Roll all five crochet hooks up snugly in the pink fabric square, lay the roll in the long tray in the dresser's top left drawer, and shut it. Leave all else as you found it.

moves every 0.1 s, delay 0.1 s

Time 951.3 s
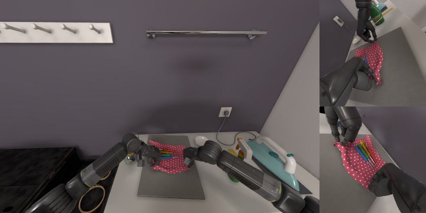C527 R536644347501600497461503592000t515538625i516556625m507544574r490540566l479539559e605603276 L489644346500600500407500463000t515462624i516445625m506456574r490459566l479461559e411613289

R500505499 L501505498500504500500
L500501498500502500500
hold
hold
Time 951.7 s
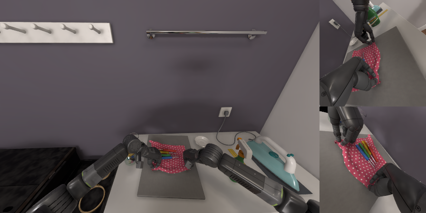C527 R536646347501600500459501591000t515538625i516556625m507544574r490540566l479539559e606604274 L490646346500600500405500468000t515462624i516445625m506456574r490459566l479461559e411614289

hold
hold
hold
R499499499 L499499500
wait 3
R499501499 L500502499
R499504499 L500505499
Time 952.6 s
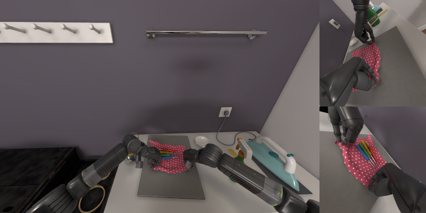C527 R536646347501600499459501591000t515538625i516556625m507544574r490540566l479539559e606604274 L490646346500600500405500468000t515462624i516445625m506456574r490459566l479461559e411614289

R500505499 L500506499
R500503500 L499503499
R500501500 L499501499
R499500499 L500501499
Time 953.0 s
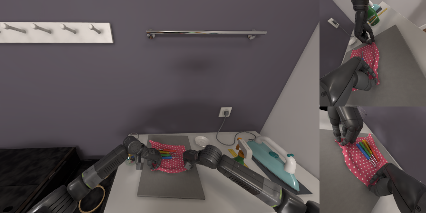C527 R536648347501600499459501591000t515538625i516556625m507544574r490540566l479539559e605605273 L489648346500600500405500468000t515462624i516445625m506456574r490459566l479461559e411614288

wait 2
Li500499501
hold
L499500499
Li499498500
hold
R500500499 Li499498500
hold
Li499498501
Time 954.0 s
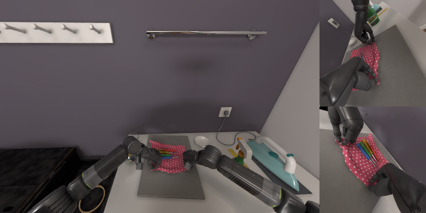C527 R536648347501600500459501591000t515538625i516556625m507544574r490540566l479539559e605605273 L490648346500600500405500468000t515462624i516445625m506456574r490459566l479461559e411614288

Li499498501
hold
Li499497500
Rt500499500
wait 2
R499500494i500500501 L500500494t500497499i500502499
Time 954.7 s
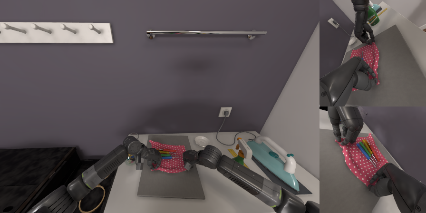C527 R536648347501600499459501591000t515538624i516556625m507544574r490540566l479539559e605605273 L489648346500600500405500468000t515462624i516444625m506456574r490459566l479461559e411614288

R499500489 L500500489t501493498i501507498m501500497r500500498l500500498
R499500486 L499499486t501488496i502512496r500500497
R500500486i500498499 L499499486i502511496m500500497r500500497l501500497
R500500486 L499499487i502509497m500500497r500500497
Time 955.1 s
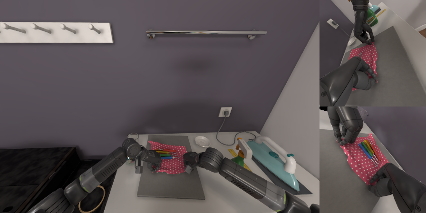C527 R536648343501600500459500591000t515537624i516557627m507544574r490540566l479539559e607606272 L489648342500600500405500468000t515458623i517448624m506456572r490460564l479461557e410615286

R499500486i500498499 L500499488t501493498i501507498m500500497r500500497l501500498
R499500487 L500499488t500504501i499496501m500500504r500500502l500500503
R500500487 L500499487i499496501r500499504
R500500486i500498499 L499499487t500503501m500500502
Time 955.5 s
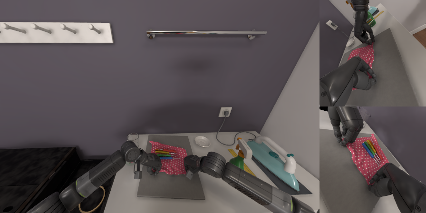C527 R536648338501600500459500591000t515537624i516556626m507544574r490540566l479539559e608606269 L489648337500600501405500468000t515460624i516446625m506456572r490460563l479461557e408616284

R500500487500500500500 L499499487m500500501r500500502
R499500487 L500499487
R499500488 L500500488i500499500
R500500492 L499500493
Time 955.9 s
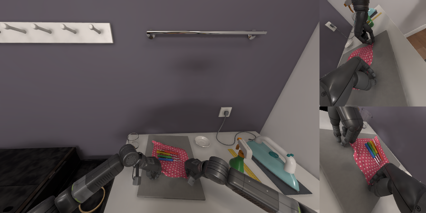C527 R536648333500600500460500591000t515537624i516556625m507544574r490540566l479539559e610606266 L489648332500600501405500468000t515462624i516444625m506456574r490459566l479461559e406617282

hold
hold
hold
Ri500498500 L500492500t500506500i499493500
Rt500501500 L500485502t500512500i498486500
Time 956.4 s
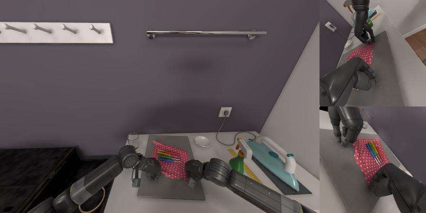C527 R536648332500600500459500591000t515537624i516556625m507544574r490540566l479539559e611606265 L489648331500600501405500468000t515462624i516444625m506456574r490459566l479461559e405618281

L502483510t500514500i499485500
L503486518t500510500i499491500
L504488524499500500500i500497500
L504488527
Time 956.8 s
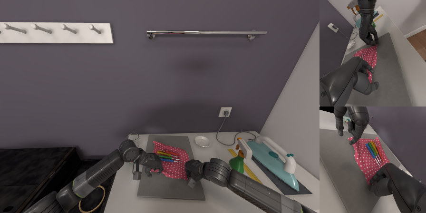C527 R536648332500600500459500591000t515538624i516555626m507544574r490540566l479539559e611606265 L490643335500600500405500468018t515476624i515429625m506456574r490459566l479461559e407615285

L504489525500499500500
L503491520
L501494512
Ri500500499
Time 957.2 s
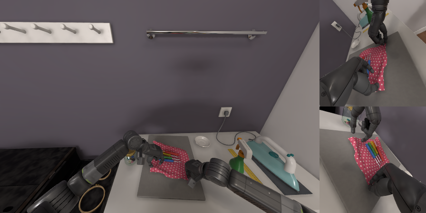C527 R536648332500600500459500591000t515538624i516555626m507544574r490540566l479539559e611606265 L492639345500600499405499467020t515477624i515428625m506456574r490459566l479461559e413611291

hold
hold
Rt500499500 L500501498500496500500
L500503498500491500500
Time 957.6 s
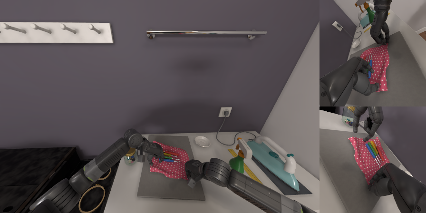C527 R536648331500600500459500591000t515539624i516556625m507544574r490540566l479539559e611606265 L492638347500600500405499467020t515477624i515429625m506456574r490459566l479461559e413611292

L500505497501486500500
Ri500500501 L500506496501484500500
Rt500503499i500499500 L501506496500483500500
Rt501508498i501494498m500500498r500501498l500500498 L501506496500482500500
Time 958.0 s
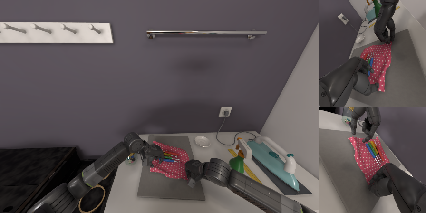C527 R536648331500600500459500591000t515538624i516555625m507544574r490540566l479539559e611606265 L492640346500600500413500451020t515477624i515429625m506456574r490459566l479461559e412614289

Rt500499500i500501500m499500500r500501500l500500501 L501506496501483500500
Rm500500501r500500501l500500501 L500506496501484500500
R499499499m500500501 L500506497500487500500
L500508498500492500500
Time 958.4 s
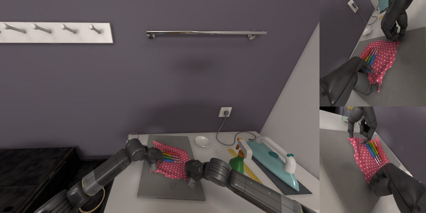C527 R536648332500600500459500591000t515539624i516555625m506544574r490540566l479539560e611606265 L492643345500600500428500430020t515477624i515429625m506456574r490459566l479461559e413618286

Ri500502501 L500510499500496500500
L500510499
Ri499502501 L499506499
hold
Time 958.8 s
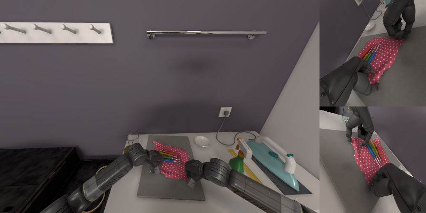C527 R536648332500600500459500591000t515538624i516555625m506544574r490540566l478539560e611606265 L492648344500600500434500425020t515477624i515429625m506456574r490459566l479461559e414620284

hold
hold
Lt500494500i500505500
hold
Lt500494500i500505500
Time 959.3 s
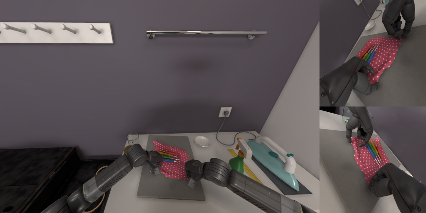C527 R536648332500600500459500591000t515538624i516555626m506544574r490540566l478539560e611606265 L492648344500600500434500425016t515474624i515430626m506456574r490459566l479461559e414620283

Lt500495500i500506500
Ri499503500 Lt500496500i500506500
Lt500496500i500507500
Lt500496500i501507500
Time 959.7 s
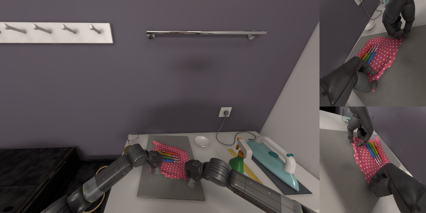C527 R536648332500600500459500591000t515538624i516556625m506544574r490540566l478539560e611606265 L492648344500600500434500425008t515468624i515435626m506456574r490459566l479461559e414620283

Lt500496500i501508499
Lt500496500i501509499
Lt500495500i501508499
Ri500501501 Lt500495500i501506500
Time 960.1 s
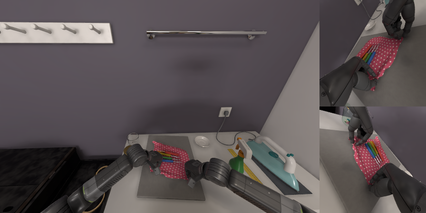C527 R536648332500600500459500591000t515538624i516557625m506544574r490540566l478539560e611606265 L492648344500600500434500425000t515464625i516443626m506456574r490459566l479461559e414620283

Lt500495500i501506499
Lt500495500i501506499
Lt500493499i501507498
Lt500493499
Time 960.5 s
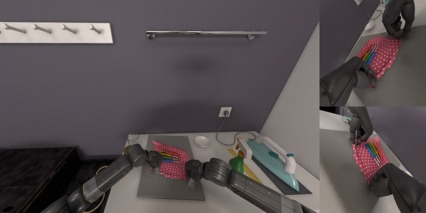C527 R536648332500600500459500591000t515538624i516556626m506544574r490540566l478539560e611606265 L492648344500600500434500425000t515460625i516446626m506456574r490459566l479461559e414620283

Lt500493498
Lt501488496i502512496m500500498r500500498l500500498
Lt501483493i503518493m500500497r500500497
Lt501482493m500500497l500500497
Ri499501500 Lm500500497r500500497
Lm500500497r500500497l501499498
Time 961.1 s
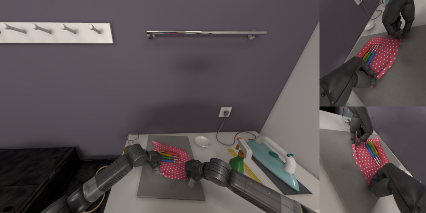C527 R536648332500600500459500591000t515538624i516556626m506544574r490540566l478539560e611606265 L492648344500600500434500425000t516459625i520448626m506456571r491460563l479460557e414620283

Lm500500497l501499498
Lm500500497r499500497l500499498
Lm500500497l500500498
Lm500500497r500499497l500500498
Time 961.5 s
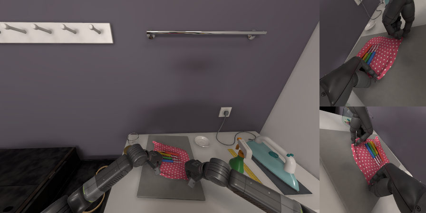C527 R536648332500600500459500591000t515538624i516556626m506544574r490540566l478539560e611606265 L492648344500600500434500425000t515459625i520448626m506456568r490459560l479459554e414620283

Lm500500497l500499498
Lr500499498
Lm500499498r499499498l500499499
hold
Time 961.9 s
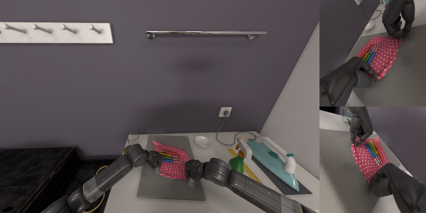C527 R536648332500600500459500591000t515538624i516556626m506544574r490540566l478539560e611606265 L492648344500600500434500425000t515459625i520448626m506456563r490458557l478458552e414620283

Lr500499499l500500499
L500498499
L500497500r500499500
L500495500
L499494500
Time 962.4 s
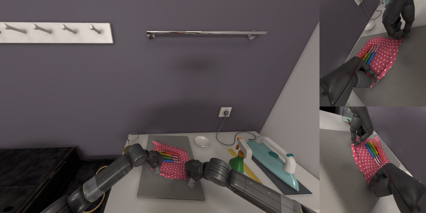C527 R536648332500600500459500591000t515538624i516556626m506544574r490540566l478539560e611606265 L492648344500600500434500425000t515459625i520448626m506455563r490457556l478458551e414620284

L500495499
L500497499
hold
hold
L498497494
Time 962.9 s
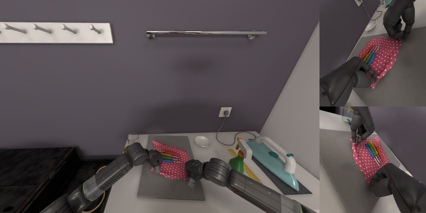C527 R536648332500600500459500591000t515538624i516556626m506544574r490540566l478539560e611606265 L492646344500600500434500425000t515459625i520448626m506455563r490457556l478458551e414620284

L497495488
L497495486
L497497485e492500495
L497499485e492500495
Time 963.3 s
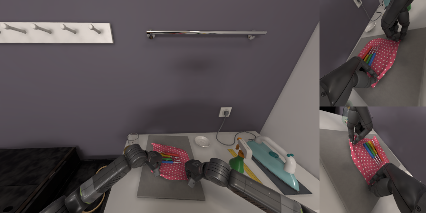C527 R536648332500600500459500591000t515538624i516556626m506544574r490540566l478539560e611606265 L492645340500600500434500425000t515459625i520448626m506455563r490457556l478458551e412620283

L498499487t502484494
L498499492
hold
L499499499
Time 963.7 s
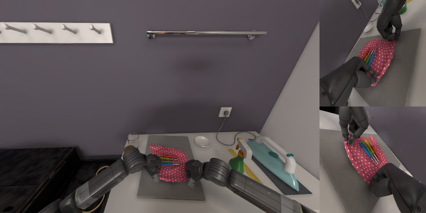C527 R536648332500600500459500591000t515538624i516556626m506544574r490540566l478539560e611606265 L491645336500600500434500425000t515458625i520448626m506455563r490457556l478458551e410621281

hold
hold
R500500495 L499499494
R500500489 L499499488
R500500486 L499498486
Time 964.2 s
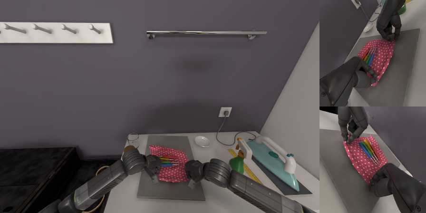C527 R536648330500600500459500591000t515538624i516558626m506544574r490540566l478539560e611606265 L491645334500600500434500425000t515458625i520448626m506455563r490457556l478458551e409621280

R499500486500500500500i500498499 L498498486
R500500487 L498498486
R500500487 L499499486
R499500487 L499499486
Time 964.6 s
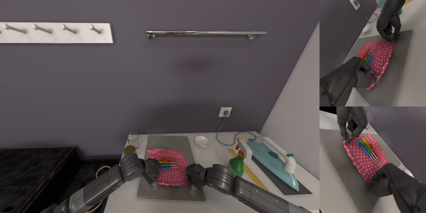C527 R536648325500600500459500591000t515538624i516557625m506544574r490540566l478539560e613606262 L490644328500600500434500425000t515458625i520448626m506455563r490457556l478458551e408622278

R499500487i500498500 L498499486
R500500487 L498499487
R500500488e505496495 L499499487
R499500492 L499499491
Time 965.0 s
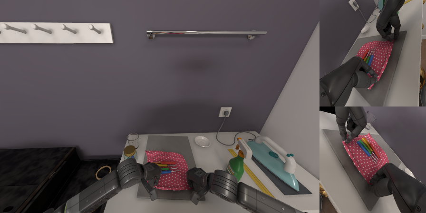C527 R536648320500600500460500591000t515538624i516557626m506544574r490540566l478539560e614606260 L490644323500600500434500425000t515458625i520448626m506455563r490457556l478458551e406623276

L499499497
Ri500498499
hold
hold
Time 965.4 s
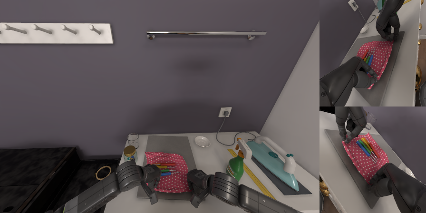C527 R535649319500600500460500591000t515538624i516556626m506544574r490540566l478539560e615606259 L490644321500600500434500425000t515458625i520448626m506455563r490457556l478458551e406623275

R500500499
hold
L499501500
R500500500 L499504499
Ri500499500 L499507498
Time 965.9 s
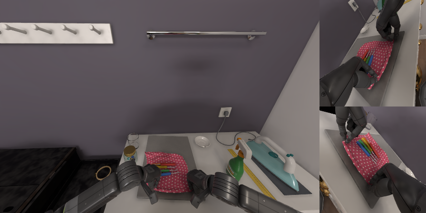C527 R535649319500600500459500591000t515538624i516555625m506544574r490540566l478539560e615606259 L490645321500600500434500425000t515458625i520448626m506455563r490457556l478458551e406623275

L499507498
L499506498
hold
Ri499500500
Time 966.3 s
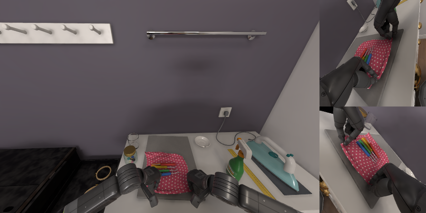C527 R535649319500600500459500591000t515538624i516555625m506544574r490540566l478539560e615606259 L490648321500600500434500425000t515458625i520448626m506455563r490457556l478458551e405624273

hold
hold
Ri500501500
hold
hold
L499499501
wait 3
Rt500494500i498508500 L500500500500500499500t502487495i499515494m500500501l500500501
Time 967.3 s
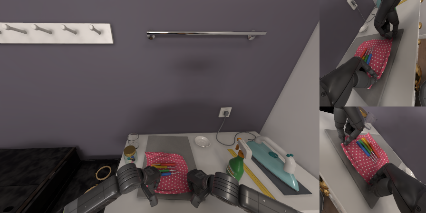C527 R535649319500600500459500591000t515538624i516556625m506544574r490540566l478539560e615606259 L490648321500600500434500425000t515458625i520448626m506455563r490457556l478458551e405624273

Rt500489500i498515500 Lt501499498i498504498m500501505r500502503l500500503
Rt500490500i498516500 Lt500512499i496488500m500501509r500501505l501502506
Ri498514500 Lt501516500i496480501m500499507r500502506l501502507
Lt501516500i495481499m500500506
